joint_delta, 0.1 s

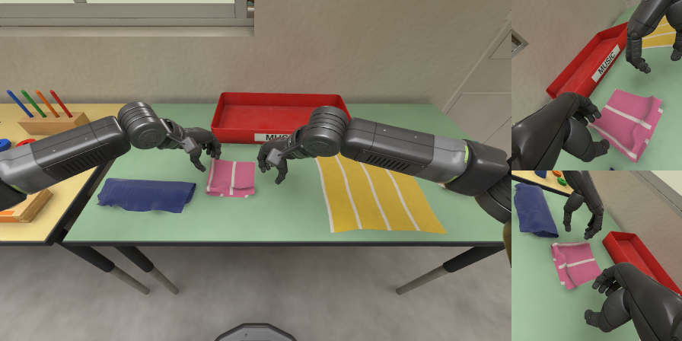R joints 91 36 -86 106 65 -60 39, 520 -42 87, -2 5 -100, 81 59 1, 39, tips 15 20 124, 21 74 126, 4 74 126, -13 75 122, -28 77 110. L joints 88 47 -82 100 70 -52 25, 569 136 86, 4 -9 -99, -84 54 -8, 40, tips 15 -19 124, 21 -74 125, 4 -74 125, -13 -75 121, -28 -77 109. Torso joints 207. Base. Head 0 40. Camera 142 0 512, 68 0 -74, 0 -100 0

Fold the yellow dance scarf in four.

R494520501524444463604501t500501500i500500500m500499500r500500500l500500500 L500491497539413447651501t500500500i500500500m500500500r500500500l500500500 B500500500
